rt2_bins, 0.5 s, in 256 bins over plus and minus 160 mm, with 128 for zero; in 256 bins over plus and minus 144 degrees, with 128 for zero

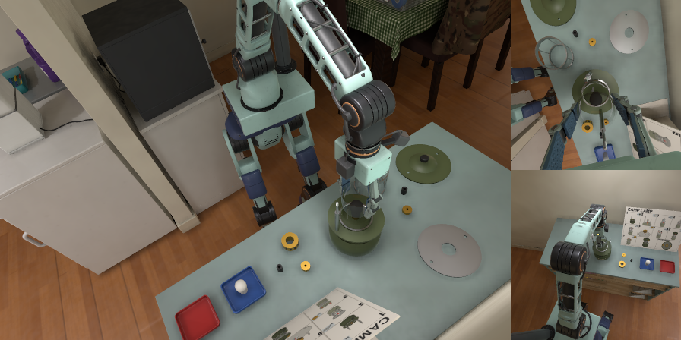R 541 53 1051, 1 -1 -100, 98 18 1, 72. Base. Camera 878 -192 1706, -63 7 -77, 34 92 -20

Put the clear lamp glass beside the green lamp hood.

0 128 136 214 128 128 128 138 128 128 128
